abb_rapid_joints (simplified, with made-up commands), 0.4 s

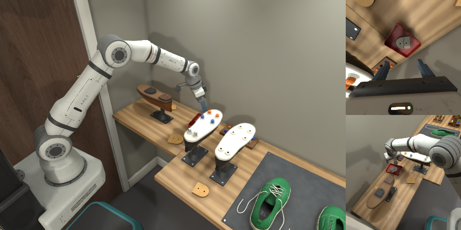R joints 27 41 80 -12 42 29, 664 -348 140, 22 -26 -94, 76 65 -1, 76. Torso joints 437. Camera -224 -668 778, 70 39 -60, 48 -88 -1
MoveAbsJ [27.5,40.6,80.1,-11.5,41.6,29.3], v10, fine, tool0;
g_MoveTo 76.1;
Set_torso [437.0];

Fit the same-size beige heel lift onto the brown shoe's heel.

MoveAbsJ [31.5,32.3,81.1,-6.0,48.0,16.6], v300, fine, tool0;
